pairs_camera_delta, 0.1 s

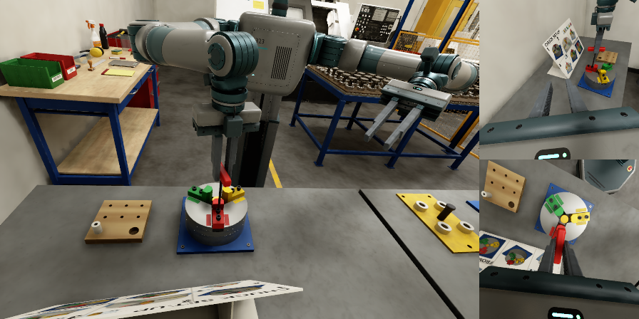R -41 33 538, -11 82 56, 92 -12 37, 17. L 316 -46 521, -69 70 -20, -65 -48 58, 32. Base. Camera 567, 12 -82 -56

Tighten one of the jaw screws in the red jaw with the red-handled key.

R: position x=-1 y=+4 z=+3 rotation rx=-0.4 ry=-0.2 rz=+0.2 grip=-17 | L: position x=+0 y=+0 z=+0 | base forward=+0 left=+0 turn_left=+0.0
